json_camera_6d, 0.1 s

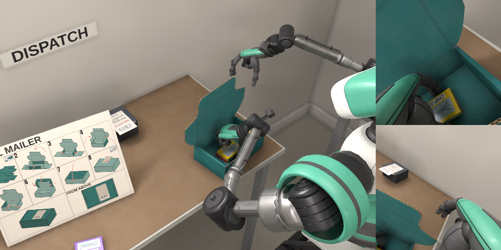R 200 -173 1480, -18 83 53, -73 -47 49, 78, tips 15 0 125, 24 93 126, 6 93 126, -10 40 67, -21 40 59. L 159 81 1515, -1 72 70, 72 49 -49, 62, tips 15 -7 125, 24 -84 126, 7 -83 125, -10 -42 56, -22 -41 51. Base. Camera 1137, 1 -72 -69
{"right": {"position": [0.200, -0.173, 1.480], "rotation": [-0.656, 0.295, -0.694, -0.732, -0.473, 0.491], "gripper": 0.078, "thumb": [0.015, 0.000, 0.125], "index": [0.024, 0.093, 0.126], "middle": [0.006, 0.093, 0.126], "ring": [-0.010, 0.040, 0.067], "little": [-0.021, 0.040, 0.059]}, "left": {"position": [0.159, 0.081, 1.515], "rotation": [0.697, -0.494, 0.521, 0.717, 0.494, -0.492], "gripper": 0.062, "thumb": [0.015, -0.007, 0.125], "index": [0.024, -0.084, 0.126], "middle": [0.007, -0.083, 0.125], "ring": [-0.010, -0.042, 0.056], "little": [-0.022, -0.041, 0.051]}, "base": [0.000, 0.000, 0.000]}

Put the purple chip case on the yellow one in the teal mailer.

{"right": {"position": [0.200, -0.173, 1.480], "rotation": [-0.656, 0.295, -0.694, -0.732, -0.473, 0.491], "gripper": 0.078, "thumb": [0.015, 0.001, 0.125], "index": [0.024, 0.093, 0.126], "middle": [0.006, 0.093, 0.126], "ring": [-0.010, 0.041, 0.066], "little": [-0.021, 0.040, 0.059]}, "left": {"position": [0.159, 0.081, 1.515], "rotation": [0.697, -0.494, 0.520, 0.717, 0.494, -0.492], "gripper": 0.083, "thumb": [0.015, 0.002, 0.125], "index": [0.024, -0.096, 0.126], "middle": [0.007, -0.095, 0.125], "ring": [-0.010, -0.041, 0.061], "little": [-0.021, -0.040, 0.056]}, "base": [0.000, 0.000, 0.000]}
